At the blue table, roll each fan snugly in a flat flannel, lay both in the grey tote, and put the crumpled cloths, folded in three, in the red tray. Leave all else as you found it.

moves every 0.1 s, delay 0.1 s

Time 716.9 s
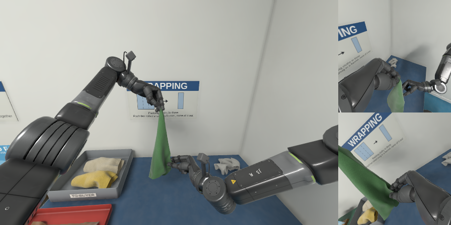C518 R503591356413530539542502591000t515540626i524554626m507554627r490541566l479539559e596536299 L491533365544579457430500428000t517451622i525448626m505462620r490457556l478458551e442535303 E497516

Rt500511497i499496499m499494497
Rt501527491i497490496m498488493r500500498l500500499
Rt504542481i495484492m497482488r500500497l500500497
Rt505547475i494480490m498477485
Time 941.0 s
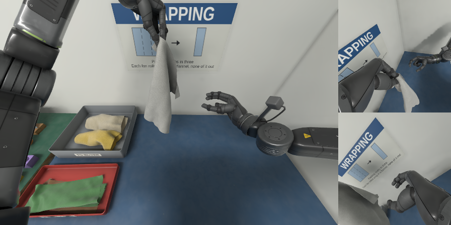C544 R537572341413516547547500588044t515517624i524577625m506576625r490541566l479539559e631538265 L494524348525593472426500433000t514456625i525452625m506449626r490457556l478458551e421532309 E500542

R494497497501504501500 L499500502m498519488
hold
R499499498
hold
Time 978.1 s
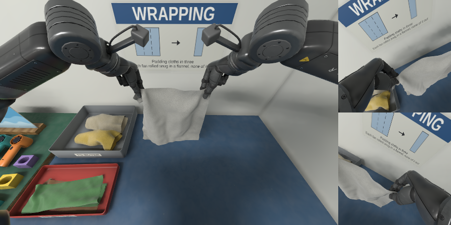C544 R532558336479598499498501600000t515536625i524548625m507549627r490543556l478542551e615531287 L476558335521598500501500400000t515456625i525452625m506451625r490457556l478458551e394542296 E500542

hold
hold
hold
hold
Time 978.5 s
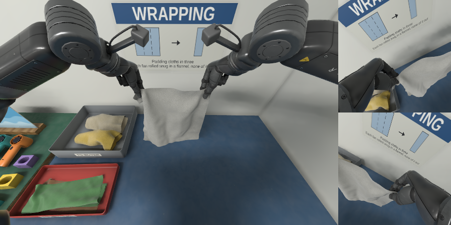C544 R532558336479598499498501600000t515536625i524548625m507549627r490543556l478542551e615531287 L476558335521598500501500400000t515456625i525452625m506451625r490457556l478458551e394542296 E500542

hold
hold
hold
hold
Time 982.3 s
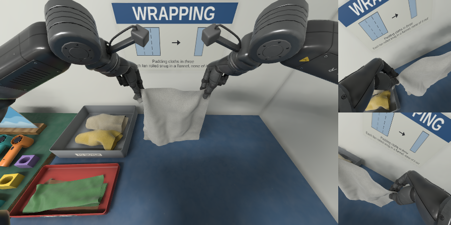C544 R531558336479598499498501600000t515536625i524548625m507549627r490543556l478542551e614531287 L476558335520598500501499400000t515456625i525452625m506451625r490457556l478458551e394541296 E500542

B484529501
B481536501
B477543500
B474549500
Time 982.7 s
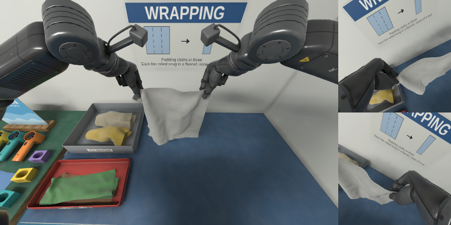C544 R531558335479598499498501600000t515536625i524548625m507549627r490543556l478542551e616531288 L475558335521598500501500400000t515456625i525452625m506451625r490457556l478458551e395542296 E500542

B472553501
B470557501
B468561500
B467562500
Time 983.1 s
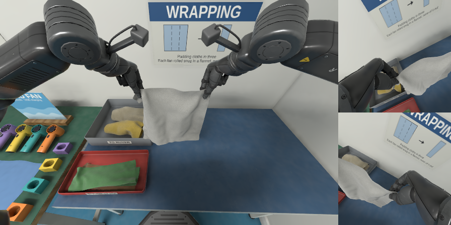C544 R531558335479598499498501600000t515536625i524548625m507549627r490543556l478542551e618531289 L476558335521598500501500400000t515456625i525452625m506451625r490457556l478458551e397541297 E500542

B466565501
B466565501
B466565501
B467563501
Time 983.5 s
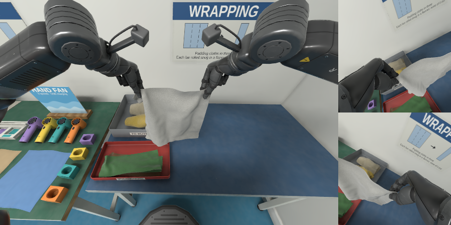C544 R532558336479598499499501600000t515536625i524548625m507549627r490543556l478542551e618531289 L476558335521598500501500400000t515456625i525452625m506451625r490457556l478458551e398541298 E500542

B468561501
B470558500
B471554500
B474548501
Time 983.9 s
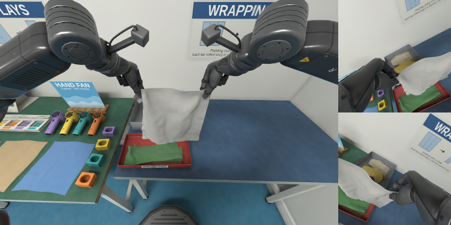C544 R532558336479598499499501600000t515536625i524548625m507549627r490543556l478542551e618532289 L476558335521598500501500400000t515456625i525452625m506451625r490457556l478458551e397542298 E500542

B477543501
B481537500
B484531500
B488524500
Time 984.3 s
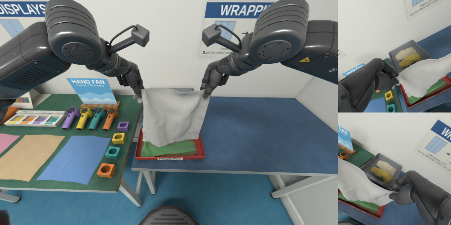C543 R532558336480598499499501600000t515536625i524548625m507549627r490543556l478542551e617532288 L476558335521598500501500400000t515456625i525452625m506451625r490457556l478458551e397542297 E500542

B491516500
B495508500
hold
hold
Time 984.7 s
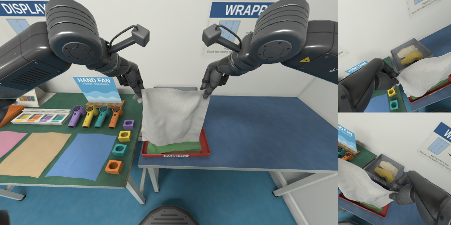C543 R532558336480598499499501600000t515536625i524548625m507549627r490543556l478542551e616532287 L476558335521598500501500400000t515456625i525452625m506451625r490457556l478458551e396541297 E500542

hold
hold
hold
hold
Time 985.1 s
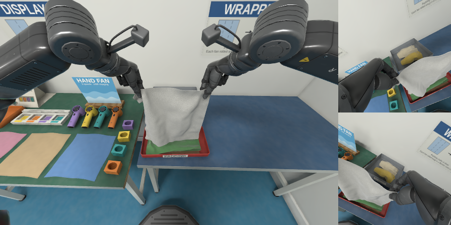C544 R531558336479598499498501600000t516536625i524548625m507549627r490543556l478542551e615531287 L476558335521598500501500400000t515456625i525452625m506451625r490457556l478458551e394541296 E500542

hold
hold
hold
hold
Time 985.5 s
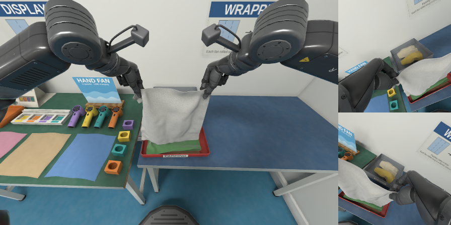C544 R532558336479598499498501600000t516536625i524548625m507549627r490543556l478542551e615531287 L476558335521598500501500400000t515456625i525452625m506451625r490457556l478458551e394542296 E500542

E500511
E500531
E500551
E500553
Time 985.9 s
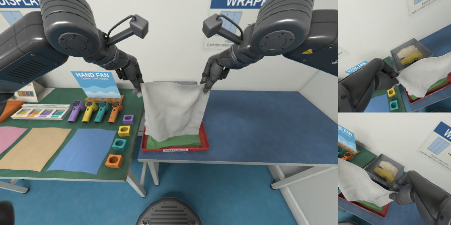C547 R532557336479598499499501600000t516536625i524548625m507549627r490543556l478542551e615530288 L476557336521598500501500400000t515456625i525452625m506451625r490457556l478458551e394540297 E500546

E500538
hold
hold
hold
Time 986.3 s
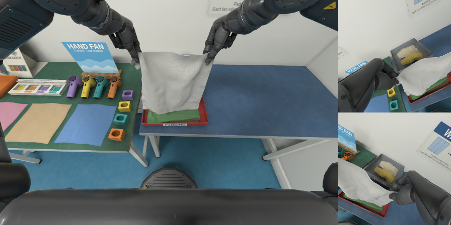C556 R532554338479598499499501600000t516536625i524548625m507549627r490543556l478542551e615528290 L476554338521598500501500400000t515456625i525452625m506451625r490457556l478458551e394538299 E500555

hold
hold
hold
hold
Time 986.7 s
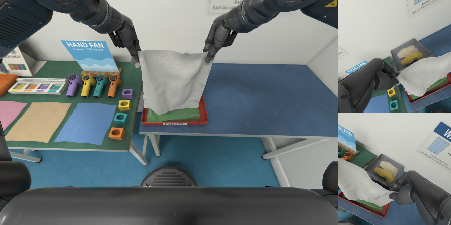C557 R532554339479598499499501600000t516536625i524548625m507549627r490543556l478542551e615527290 L476554338521598500501500400000t515456625i525452625m506451625r490457556l478458551e394537299 E500555

hold
hold
hold
hold
